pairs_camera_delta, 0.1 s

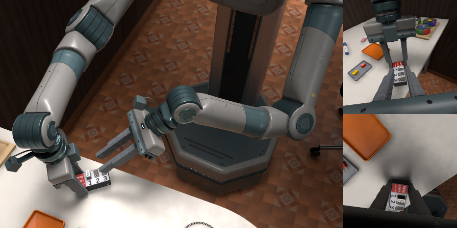R -238 180 937, 15 57 81, -32 -75 58, 45. L -172 121 908, -78 55 30, -31 -75 58, 32. Camera 868, 0 -61 -79

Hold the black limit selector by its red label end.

R: position x=+0 y=+0 z=+0 rotation rx=+0.1 ry=+0.1 rz=-0.1 grip=-10 | L: position x=-8 y=+4 z=+3 rotation rx=+0.0 ry=-0.3 rz=-0.1
